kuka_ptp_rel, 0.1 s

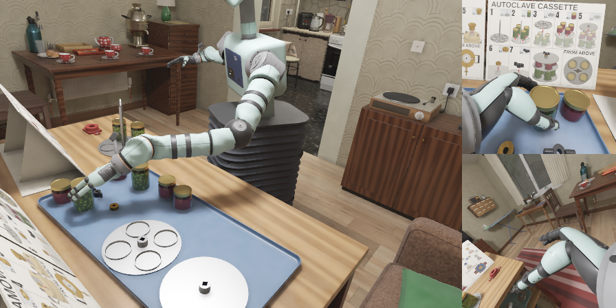R joints -49 28 53 138 109 -39 59, 274 -445 223, 72 63 -29, 63 -77 -11, 81, tips 13 -10 103, 18 89 104, 3 90 105. L joints 45 50 -24 64 44 -39 98, 711 423 73, 58 -44 -68, -60 -80 0, 70, tips 13 2 105, 18 -81 105, 3 -81 106. Torso joints 193. Base. Camera 617 1276 607, -34 -82 -45, -94 34 8

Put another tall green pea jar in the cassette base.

L: GRIP(64.5)
L: SET_thumb({thumb_x 0.0, thumb_y -4.0, thumb_z 0.0})
L: SET_index({index_x 0.0, index_y 4.0, index_z 0.0})
L: SET_middle({middle_x 0.0, middle_y 4.1, middle_z 0.0})
